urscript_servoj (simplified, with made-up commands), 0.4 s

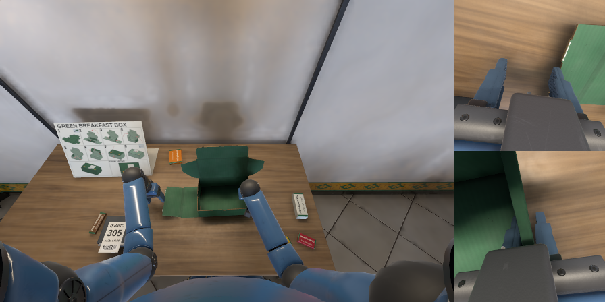R joints -20 2 89 -12 -77 18, 491 -111 23, 30 -10 -95, 3 -99 11, 19. L joints 21 9 86 5 -96 -18, 467 341 39, 1 -9 -100, 4 -100 9, 60. Torso joints 761. Base. Camera 104 1 880, 62 0 -79, 0 -100 0
right: servoj([-0.3514, 0.0311, 1.5620, -0.2021, -1.3383, 0.3222])
right: rq_move(202)
left: servoj([0.3592, 0.1573, 1.4923, 0.0853, -1.6748, -0.3080])
left: rq_move(93)
set_torso([0.761])
set_base([0.000, 0.000, 0.0000])

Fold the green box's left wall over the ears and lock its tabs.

right: servoj([-0.3624, 0.0308, 1.5498, -0.2197, -1.3246, 0.3388])
right: rq_move(205)
left: servoj([0.4196, 0.1675, 1.4678, 0.3924, -1.7529, -0.3254])
left: rq_move(89)
set_base([0.000, 0.000, -0.0005])
